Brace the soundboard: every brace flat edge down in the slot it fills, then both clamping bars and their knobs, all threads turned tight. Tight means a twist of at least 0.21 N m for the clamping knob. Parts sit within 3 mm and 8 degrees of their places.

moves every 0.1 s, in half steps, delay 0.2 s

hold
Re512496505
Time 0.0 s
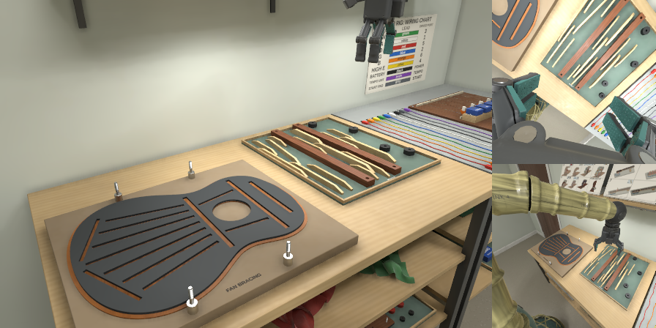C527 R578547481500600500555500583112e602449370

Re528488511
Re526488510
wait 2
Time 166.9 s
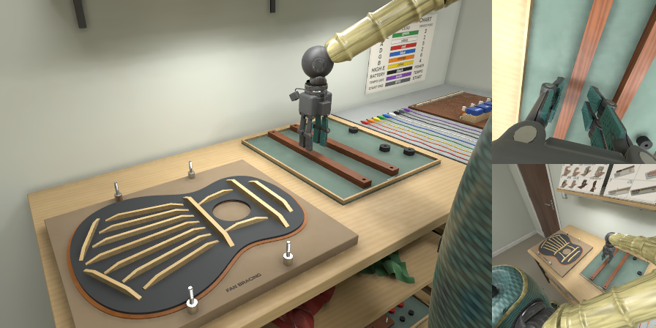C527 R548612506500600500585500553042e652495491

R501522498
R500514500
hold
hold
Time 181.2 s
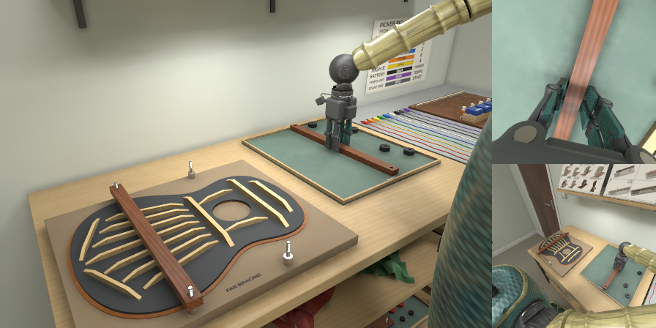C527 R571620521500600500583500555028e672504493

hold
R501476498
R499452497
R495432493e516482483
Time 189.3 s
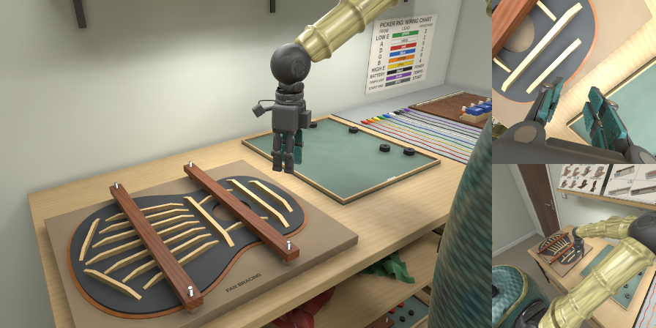C527 R528601456500600500538501593046e633486485

R580498563501464498500e604540526
R580498563501464498500e607542521
R580500563501462498500e608546514
R581500561501462498500e605550511
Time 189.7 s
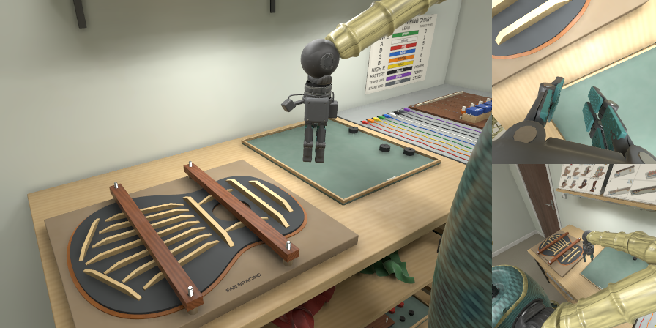C527 R546601470500600500510500600046e658495491

R583500562501464498500e605554506
R581498561501464498500e602554500
R581500561501462498500e600560495
R580500563501462498500e598564491
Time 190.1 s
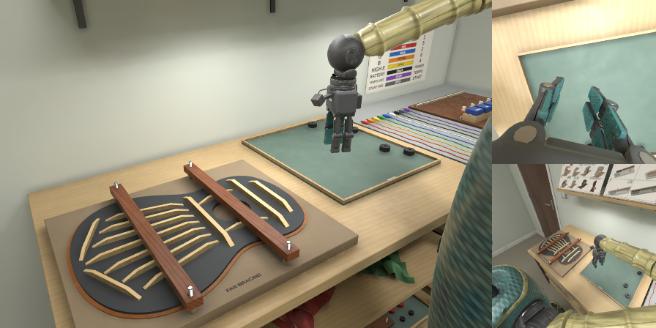C527 R565601483499600500481500598046e682508492

R582500564501464498500e592568488
R580498563501464498500e587570485
R580502563501462498500
R580506563501462498500
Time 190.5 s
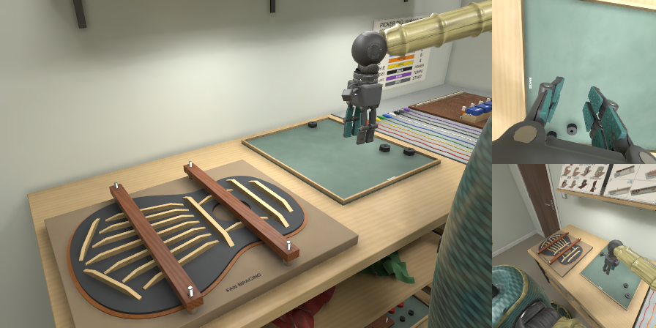C527 R583601497499600499454500589046e703523489

R579512560501464498500
R574518557504466497500
R556528543502478496500
R535532528501490498500
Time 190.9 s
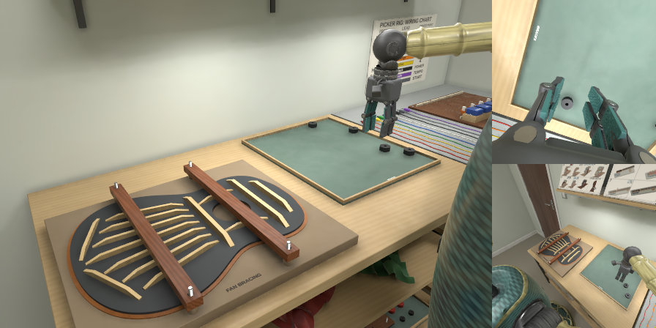C527 R600603510499600499431500573046e720542485

R515524515
R504512505
R500504500
hold
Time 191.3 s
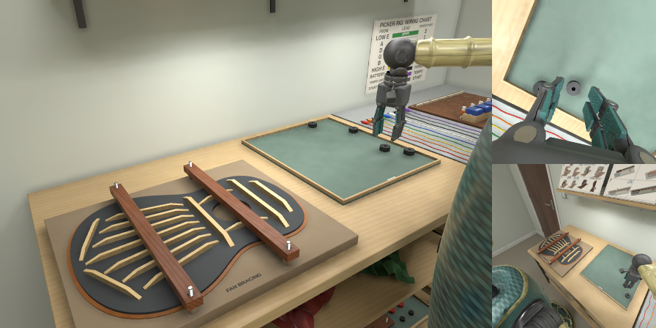C527 R607609516499600500426500567046e723548483

hold
R498520499
R498540499
R500542500
